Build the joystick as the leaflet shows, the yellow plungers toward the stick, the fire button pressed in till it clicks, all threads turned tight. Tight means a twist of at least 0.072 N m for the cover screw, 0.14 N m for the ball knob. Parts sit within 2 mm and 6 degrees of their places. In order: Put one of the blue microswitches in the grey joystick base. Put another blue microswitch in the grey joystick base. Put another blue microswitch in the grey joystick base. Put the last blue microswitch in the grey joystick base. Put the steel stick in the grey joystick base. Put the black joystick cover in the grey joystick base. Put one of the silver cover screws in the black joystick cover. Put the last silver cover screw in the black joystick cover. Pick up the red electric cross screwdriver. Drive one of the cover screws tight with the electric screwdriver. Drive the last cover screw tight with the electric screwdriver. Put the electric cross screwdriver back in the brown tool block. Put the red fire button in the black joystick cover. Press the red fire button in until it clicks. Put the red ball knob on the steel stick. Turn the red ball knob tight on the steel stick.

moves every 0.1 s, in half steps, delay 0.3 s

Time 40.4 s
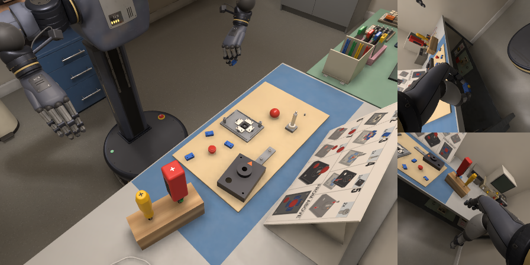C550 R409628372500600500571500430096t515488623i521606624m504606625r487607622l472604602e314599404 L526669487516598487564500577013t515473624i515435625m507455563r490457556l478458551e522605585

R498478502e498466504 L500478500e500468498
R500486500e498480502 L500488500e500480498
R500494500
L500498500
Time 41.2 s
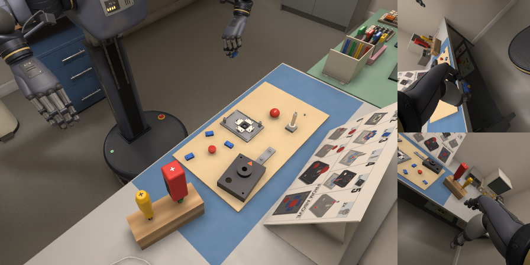C550 R409619372500600500571500430096t515488623i521606624m504606625r487607622l472604602e313588404 L526661487516598487564500577013t515473624i515435625m507455563r490457556l478458551e523595585

B511500500
B524500500
B537500499
B548500499
B556500499
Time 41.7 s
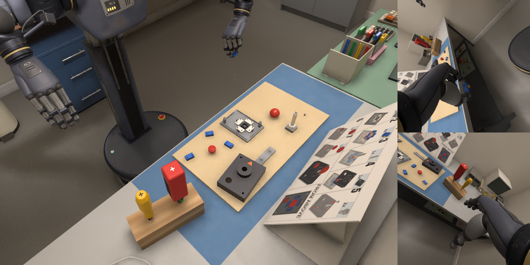C550 R409619371500600500571500430096t515488623i521606624m504606625r487607622l472604602e315588403 L527660486516598486564500577013t515473624i515435625m507455563r490457556l478458551e524595584

B559500499
B558500498
B555500499
B548500499
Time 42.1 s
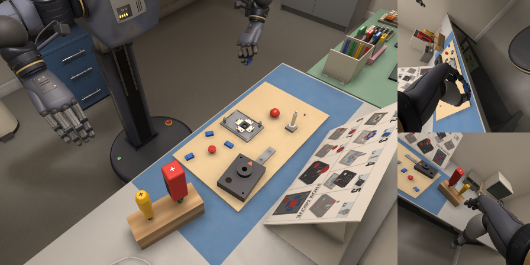C550 R421619359500600500571500430096t515488623i521606624m504606625r487607622l472604602e329588389 L539660473516598487564500577013t515473624i515435625m507455563r490457556l478458551e538595569

Lt500491498 B538500499
B525500499
B511500500
hold
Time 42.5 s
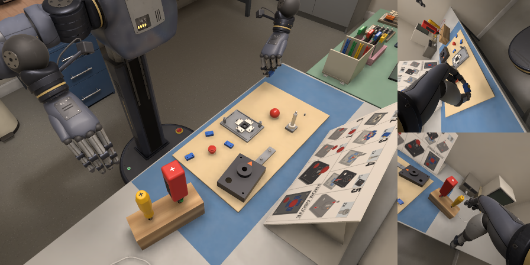C550 R439619341500600500571500429096t515488623i521606624m504606625r487607622l472604602e346588372 L557661455516598487564500577013t515473624i515435625m507455563r490457556l478458551e556595552

hold
hold
hold
hold
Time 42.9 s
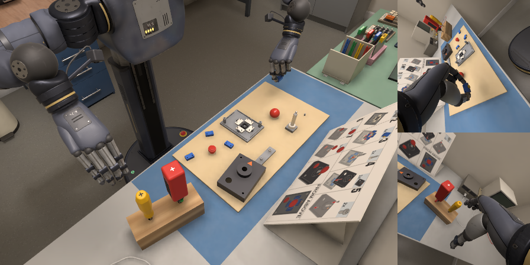C550 R446619334500600500571500429096t515488623i521606624m504606625r487607622l472604602e351588367 L564661448516598487564500576013t514473624i515435625m507455563r490457556l478458551e561595547

hold
hold
hold
hold
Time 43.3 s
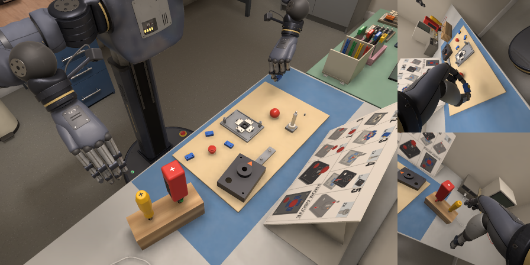C550 R445619334500600500571500429096t515488623i521606624m504606625r487607622l472604602e350588368 L563661448516598487564500576013t514473624i515435625m507455563r490457556l478458551e561595547

L491502482
L478504463500502500500
L465508444
L455510430500502502500
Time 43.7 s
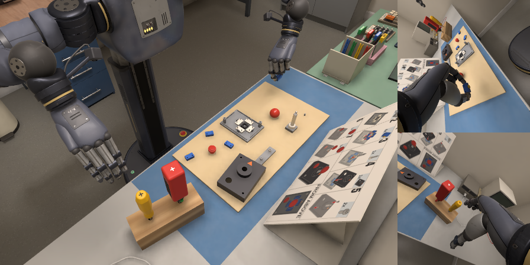C550 R445619335500600500571500429096t515488623i521606624m504606625r487607622l472604602e350588368 L563660448516598487564500576013t514473624i515435625m507455563r490457556l478458551e561595547

L450510423500504502500
L450510421500504502500
L452510423e522510413
L452510423500502502500
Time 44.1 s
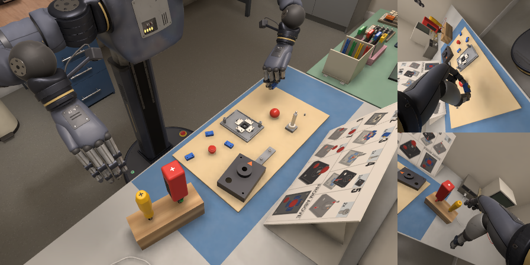C550 R445619335500600500571500429096t515488623i521606624m504606625r487607622l472604602e350588368 L556662437515598487566500576013t514473624i515435625m507455563r490457556l478458551e566598536

L450508421t501488497i502511497
L450510423500504500500t501491498i502509498
L455514430500504500500t501490498
L463520442500502502500t501491498e497510432
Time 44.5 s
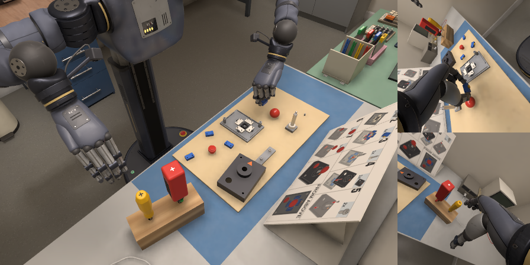C550 R445619335500600500571500429096t515488623i521606624m504606625r487607622l472604602e350588367 L545664419513598487567501574013t514473624i515435625m507455563r490457556l478458551e571601518

L478528467e496512460
L493528490
L500520500
hold
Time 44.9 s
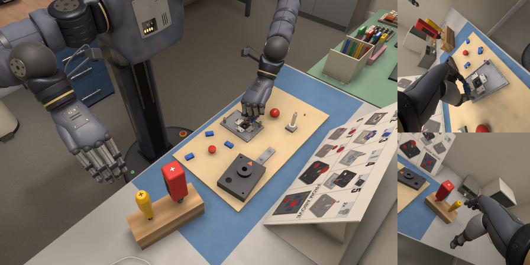C550 R445619334500600500571500429096t515488623i521606624m504606625r487607622l472604602e350588367 L536667405512598487569501572013t514473624i516435625m507455563r490457556l478458551e572604499

hold
hold
L500500500498498500500
L500500500496496500500
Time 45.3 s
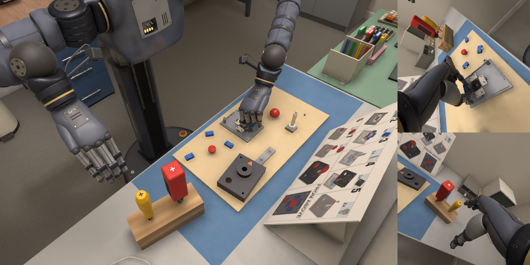C550 R445619335500600500571500429096t515488623i521606624m504606625r487607622l472604602e350588367 L535672402512598487569501572013t514473624i516435625m507455563r490457556l478458551e571607497

L498506502
L500512502
L500512500
L500510498
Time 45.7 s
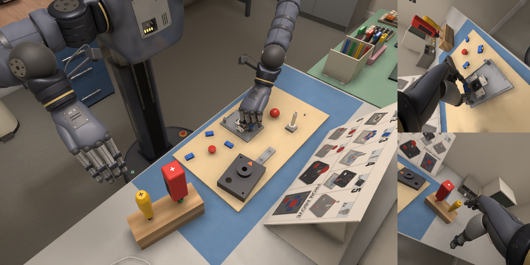C550 R445619334500600500571500429096t515488623i521606624m504606625r487607622l472604602e350588367 L535672401512598486568502573013t514473624i516435625m507455563r490457556l478458551e571607498

L500506500
hold
hold
Lt501495499i500504499
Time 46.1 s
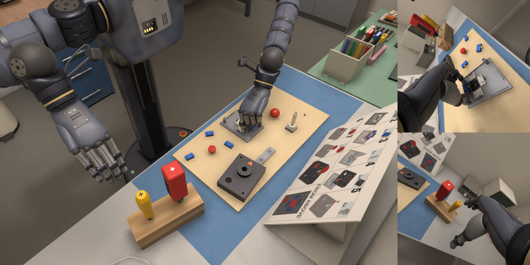C550 R445619335500600500571500429096t515488623i521606624m504606625r487607622l472604602e350588367 L535675402512598485568502574013t514473624i516435625m507455563r490457556l478458551e571608498

Lt501500500i500501500
L500500500500498500500t500502500i500498500
Lt500503500i500497500
L500488500t500504500i500496500
